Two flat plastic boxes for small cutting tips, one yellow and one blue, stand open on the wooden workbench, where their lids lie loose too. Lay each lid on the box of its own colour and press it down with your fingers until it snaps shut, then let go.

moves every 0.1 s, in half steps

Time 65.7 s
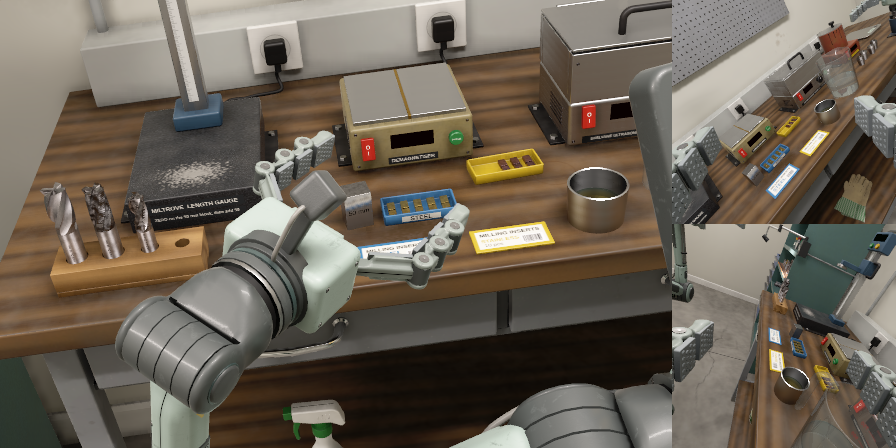C536 R609608439400507505503481598116e681687423 L502597395557507582578527444116e453676354

L500500500500500500460
L501504508497502503460
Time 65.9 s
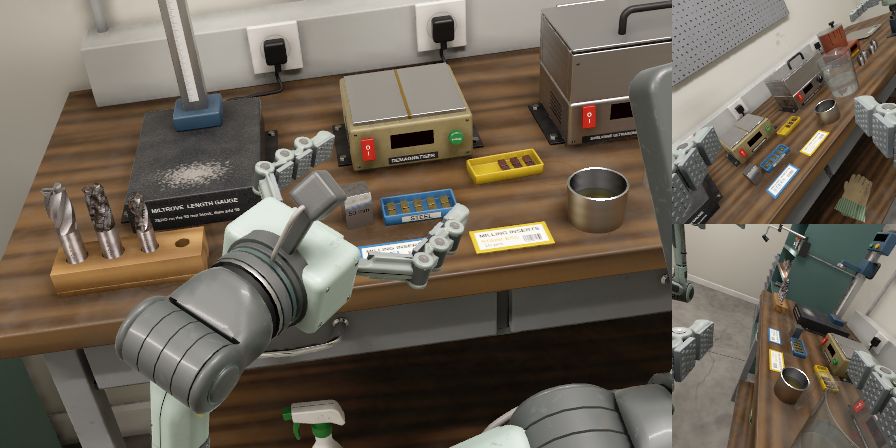C536 R609608439400507505503481598116e681687423 L502597395557507582578527444116e453676354

L499512523494506506460
L500522544487512513500
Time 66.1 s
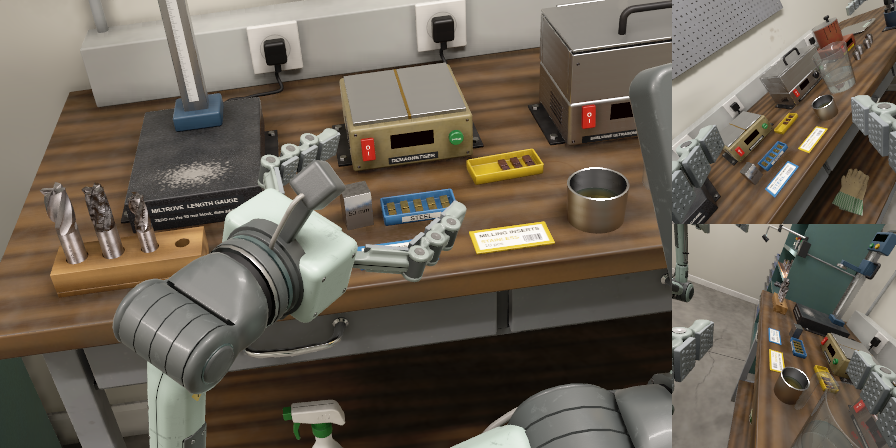C536 R609608439400507505503481598116e681687423 L502599398559512580575528440108e453675353

L497530562483516518460
L499536572480518521460
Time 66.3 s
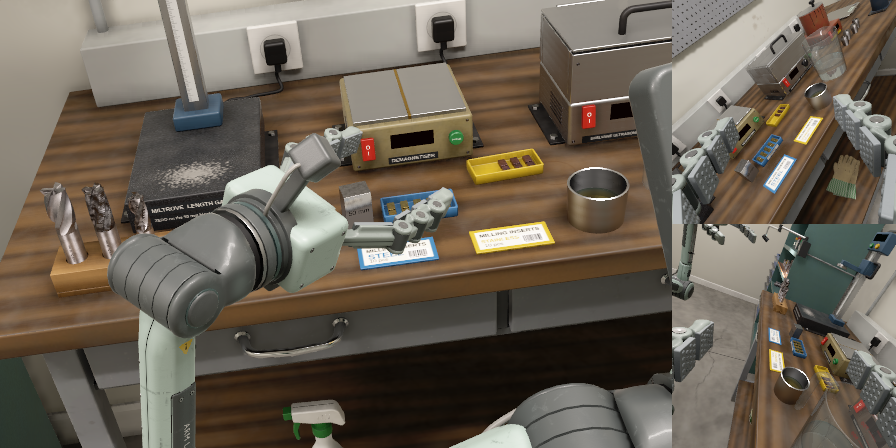C536 R609608439400507505503481598116e681687423 L502602406563522574569529433082e452673352

L497538575478518522471
L497538575478518524500
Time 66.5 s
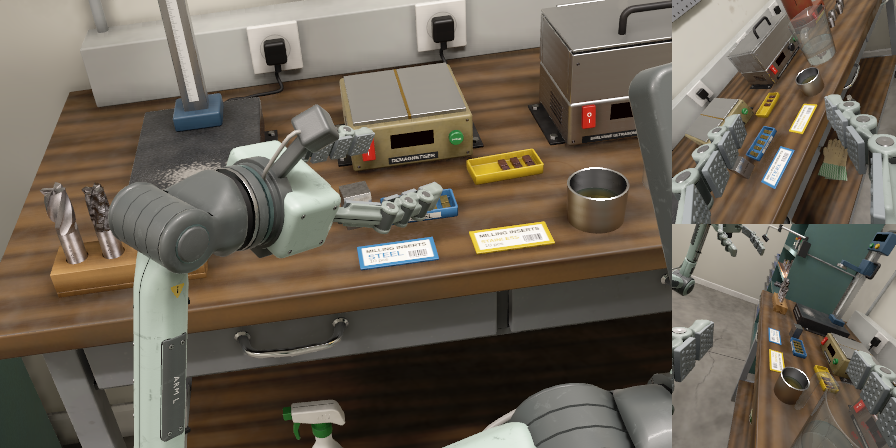C536 R609608439400507505503481598116e681687423 L502606414566534567561528426076e450669351

L497536575478518524500
L498536577478520524500
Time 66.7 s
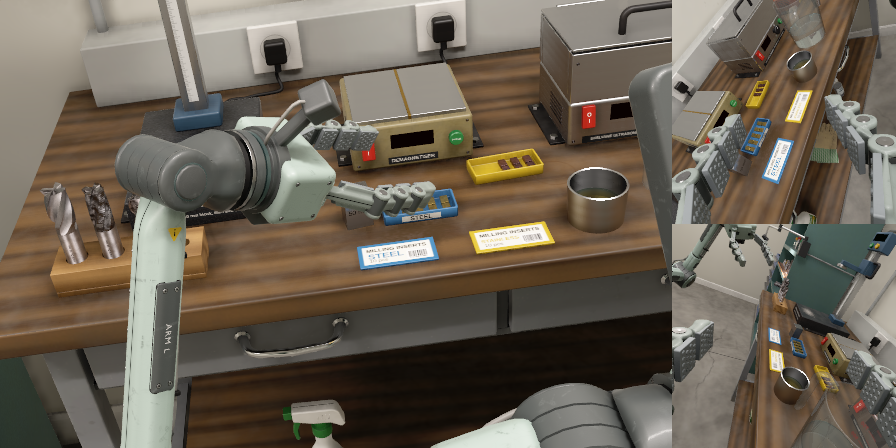C536 R609608439400507505503481598116e681687423 L502609420567542561554528421076e447661350

L496538577478520524500
L496538577478518524500
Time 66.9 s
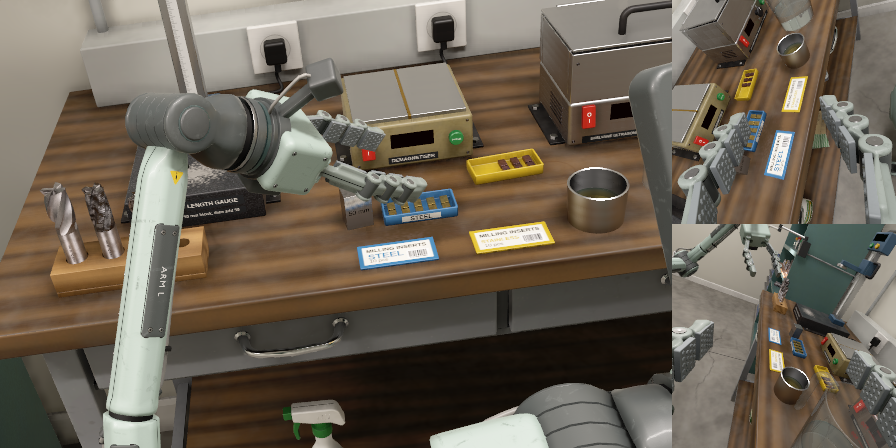C536 R609608439400507505503481598116e681687423 L501615431567556548543524413062e445650350

L498536577478518524500
L497538575478518524500
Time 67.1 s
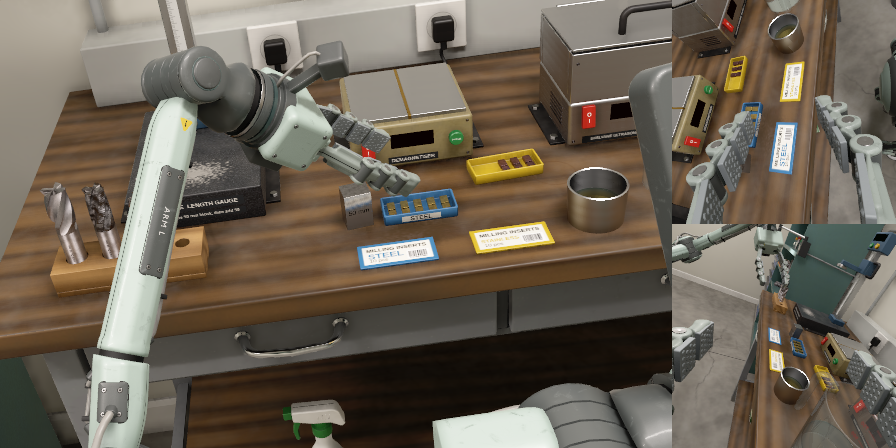C536 R609608439400507505503481598116e681687423 L501619439565566538534520408060e444636351

L495542573478518524500e515370539
L495548569480518523500e524386553
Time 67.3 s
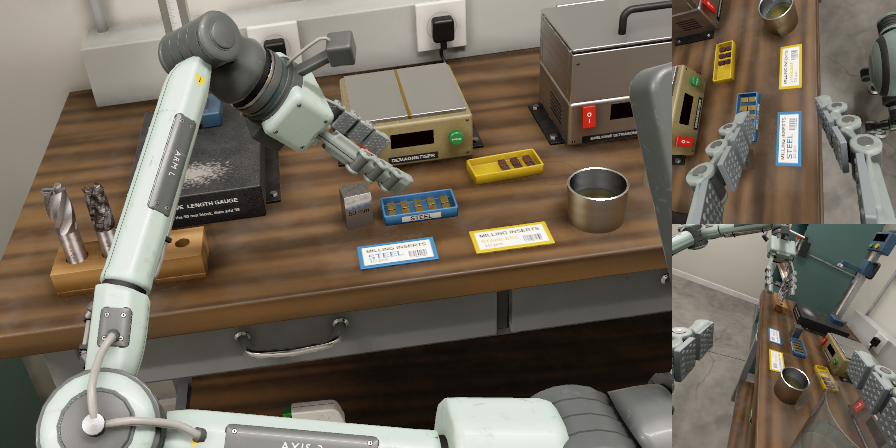C536 R609608439400507505503481598116e681687423 L500623447561574527525514404060e446621355

L498558564480518523500e530404564
L498568551480518523500
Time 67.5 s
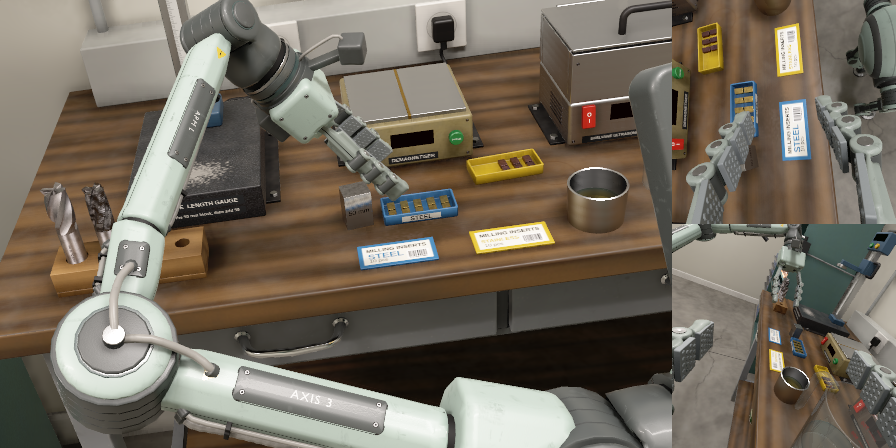C536 R609608439400507505503481598116e681687423 L500628452558579519519510402060e449610362

L498580539482518523500
L499574522487514517500
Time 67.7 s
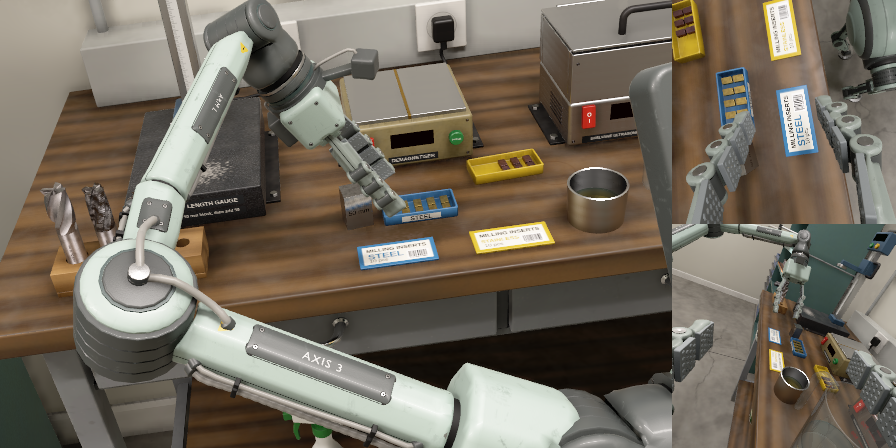C536 R609608439400507505503481598116e681687423 L500639457550586507510503401060e453604369

L499556509491508511500
L499532503
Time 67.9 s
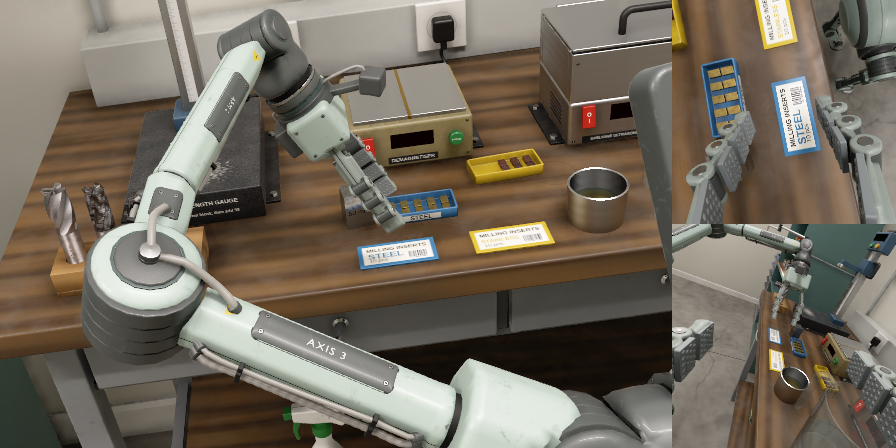C536 R609608439400507505503481598116e681687423 L500645457548588503507500400060e454603372

L500512500499500503500
hold
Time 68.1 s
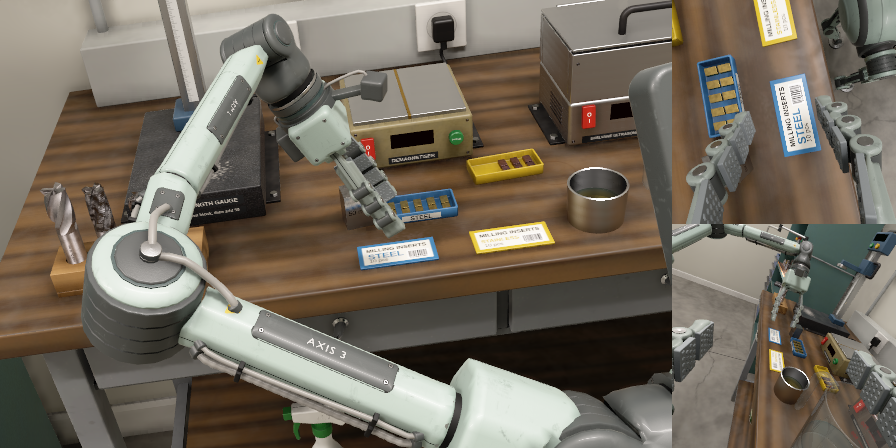C536 R609608439400507505503481598116e681687423 L500645457547588503508500400060e454603373

hold
L502502499
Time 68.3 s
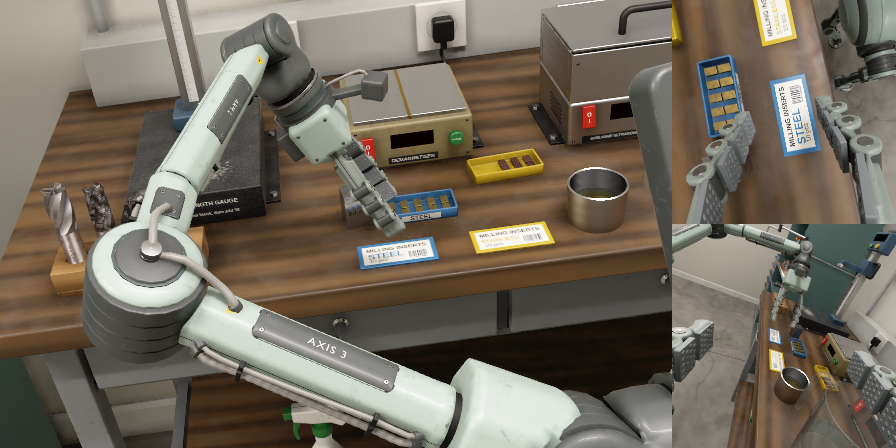C536 R609608439400507505503481598116e681687423 L500645457547588503508500400060e454603373

L505514496
L508528493
